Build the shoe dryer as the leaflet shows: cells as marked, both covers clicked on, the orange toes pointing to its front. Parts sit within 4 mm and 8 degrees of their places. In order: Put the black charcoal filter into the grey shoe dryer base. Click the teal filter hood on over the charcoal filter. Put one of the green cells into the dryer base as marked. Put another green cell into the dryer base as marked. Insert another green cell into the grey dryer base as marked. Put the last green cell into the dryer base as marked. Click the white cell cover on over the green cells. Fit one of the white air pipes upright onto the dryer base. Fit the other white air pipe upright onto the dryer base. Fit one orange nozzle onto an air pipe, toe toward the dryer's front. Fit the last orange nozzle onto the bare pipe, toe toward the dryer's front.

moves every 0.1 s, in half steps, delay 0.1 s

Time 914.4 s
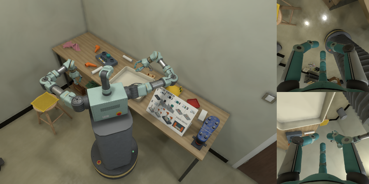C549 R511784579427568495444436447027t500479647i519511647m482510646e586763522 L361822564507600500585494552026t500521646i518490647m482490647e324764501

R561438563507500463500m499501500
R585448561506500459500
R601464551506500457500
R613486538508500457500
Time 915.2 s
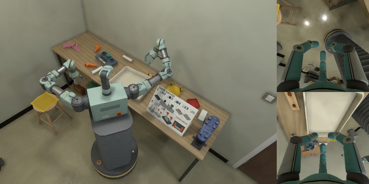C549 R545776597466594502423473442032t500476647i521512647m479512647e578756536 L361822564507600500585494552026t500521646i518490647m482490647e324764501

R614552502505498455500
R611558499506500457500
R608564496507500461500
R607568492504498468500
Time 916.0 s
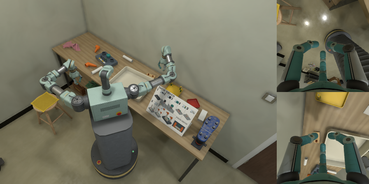C549 R584799597505600506420508440032t500476647i521512647m479512647e585760525 L361822564507600500585494552026t500521646i518490647m482490647e324764501

R593584485
R589588484
R585592485
R575596485
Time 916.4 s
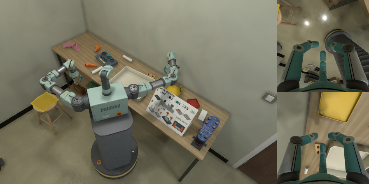C549 R601815595505600506420508441032t500476647i521512647m479512647e587763521 L361822564507600500585494552026t500521646i518490647m482490647e324764501

R565594488
R545580491
R527560493
R511532495
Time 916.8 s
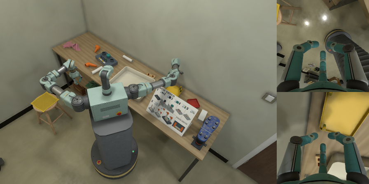C549 R612831593505600506420508441032t500476647i521512647m479512647e586765523 L361822564507600500585494552026t500521646i518490647m482490647e324764501

R501512498
hold
hold
hold
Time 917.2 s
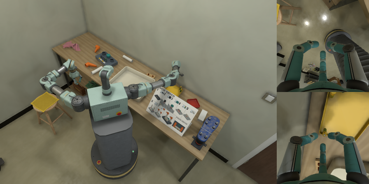C549 R612834593506600506420508441032t500476647i521512647m479512647e586765523 L361822564507600500585494552026t500521646i518490647m482490647e324764501

hold
hold
R498494499
hold
hold
R498496499
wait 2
R494498491
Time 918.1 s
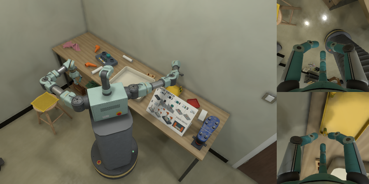C549 R612834593506600506420508441032t500476647i521512647m479512647e586765523 L361822564507600500585494552026t500521646i518490647m482490647e324764501

R490504486501498498500
R493516487
R496528493
R500534498
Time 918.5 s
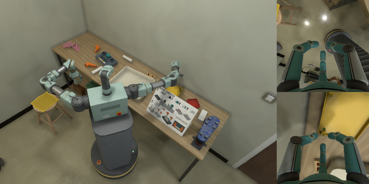C549 R611836592507600507421509440032t500476647i521512647m479512647e587765521 L361822564507600500585494552026t500521646i518490647m482490647e324764501

R500534500
R500530500
R500524500
R500512498 L499498496
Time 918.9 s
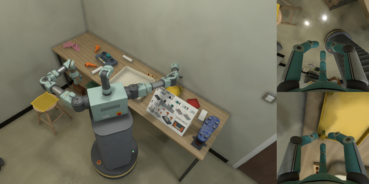C549 R612842592507600507421509440032t500476647i521512647m479512647e586766523 L361822565507600500585494552026t500521646i518490647m482490647e324764501

R500504498
hold
hold
hold
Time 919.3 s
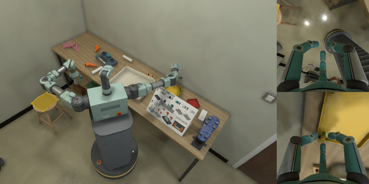C549 R612844592507600507421509440032t500476647i521512647m479512647e585767524 L361822564507600500585494552026t500521646i518490647m482490647e324764501

Rt500506500i496498500m504497500
hold
Rt500506500i496497500m505497500
Rt500506500i496497500m505497500
Rt500506500i496497500m505497500
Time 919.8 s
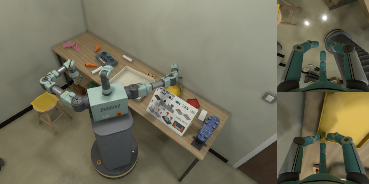C549 R612844592507600507421509440020t500484647i517509647m484509647e585767524 L361822564507600500585494552026t500521646i518490647m482490647e324764501

Rt500506500i495498500m505497500
Rt500506500i495498500m505497500
Rt500506500i495497500m505497500
Rt500505497i494496496m507496496
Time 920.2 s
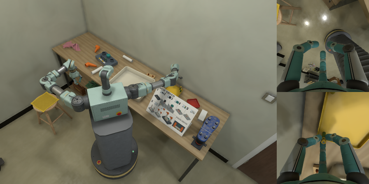C549 R612844592507600507421509440011t500489648i513508647m488507648e585767524 L361822564507600500585494552026t500521646i518490647m482490647e324764501

Rt500512492i484490489m517491488
Rt500520486i475485481m525486480
Rt500521487i474485481m526486480
Rt500519488
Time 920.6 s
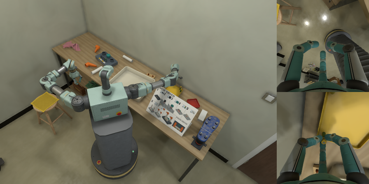C549 R612844593507600507421509440007t500491646i513507646m490506646e585767524 L361822564507600500585494552026t500521646i518490647m482490647e324764501

hold
Ri474486481
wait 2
R497486497
R497476497
R497460497
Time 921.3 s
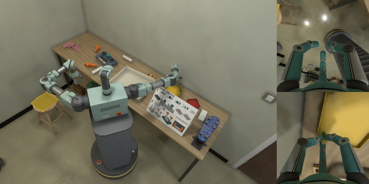C549 R612843592507600507421509440007t500491646i512507646m490505646e586766523 L361822564507600500585494552026t500521646i518490647m482490647e324764501

R496448499
R486430503498500500500
R469418510499498502500
R439422519497498503500
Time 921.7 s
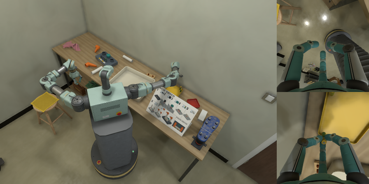C549 R610834593506600506421509440007t500491646i512507646m490505646e586765522 L361822564507600500585494552026t500521646i518490647m482490647e324764501

R414434528497496503500
R397446534495496503500
R391448534495496505500
R390448532495496505500
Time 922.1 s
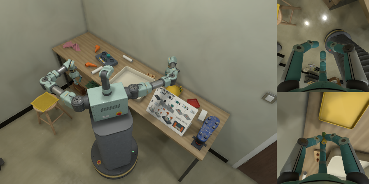C549 R596823598504600504422506438007t500491646i512507646m490505646e584763526 L361822564507600500585494552026t500521646i518490647m482490647e324764501

R390446530495494505500
R391442527495494505500
R393440527495494505500
R397438524497496505500
